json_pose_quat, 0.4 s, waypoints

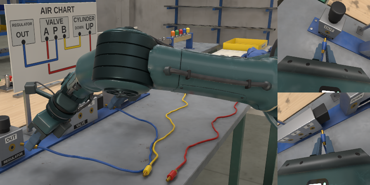R 654 -69 73, 65 -1 -76, -19 -97 -15, 14. L 655 286 75, 63 15 -76, 23 -97 0, 14. Base. Camera 46 796 433, 49 -83 -29, -86 -51 0
{"right": {"position": [0.654, -0.069, 0.073], "rotation": [0.040, -0.930, 0.115, -0.346], "gripper": 0.014}, "left": {"position": [0.655, 0.286, 0.075], "rotation": [0.038, -0.932, -0.110, -0.343], "gripper": 0.014}, "base": [0.000, 0.000, 0.000]}

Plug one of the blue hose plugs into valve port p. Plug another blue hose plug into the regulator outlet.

{"right": {"position": [0.657, 0.015, 0.059], "rotation": [0.079, -0.936, 0.035, -0.341], "gripper": 0.000}, "left": {"position": [0.658, 0.290, 0.058], "rotation": [0.006, -0.939, -0.018, -0.344], "gripper": 0.000}}
